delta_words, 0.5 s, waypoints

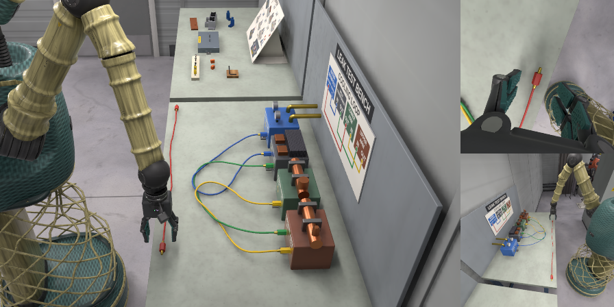R -200 1022 923, 0 100 -5, -100 -1 -6, 69. Base. Camera 1938, 1 61 79, 100 -1 0

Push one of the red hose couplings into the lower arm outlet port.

R down 21 away 6 cw 1 close 39 B500500500
